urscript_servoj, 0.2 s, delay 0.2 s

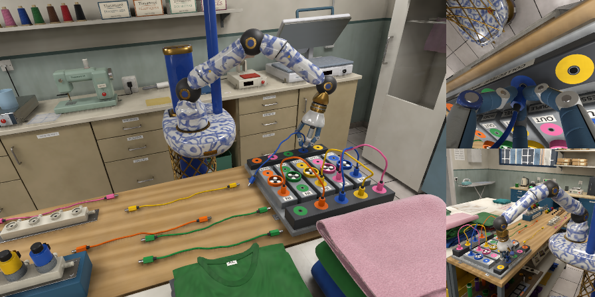R joints -63 50 -5 76 -7 68 33, 348 414 71, 3 -30 -95, 87 48 -12, 9, tips 0 -13 144, 11 6 144, -12 6 144. Torso joints 585. Base. Camera 1199 -140 612, -85 21 -48, 27 96 -7
servoj([-1.1078, 0.8782, -0.0913, 1.3277, -0.1218, 1.1900, 0.5757])
rq_move(238)
set_thumb([0.000, -0.013, 0.144])
set_index([0.011, 0.006, 0.144])
set_middle([-0.012, 0.006, 0.144])
set_torso([0.585])
set_base([0.000, 0.000, 0.0000])

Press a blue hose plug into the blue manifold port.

servoj([-1.1079, 0.8812, -0.0913, 1.3300, -0.1219, 1.1858, 0.5763])
rq_move(201)
set_thumb([-0.002, 0.018, 0.121])
set_index([-0.016, -0.014, 0.119])
set_middle([0.021, -0.020, 0.110])
set_base([0.000, 0.000, -0.0002])
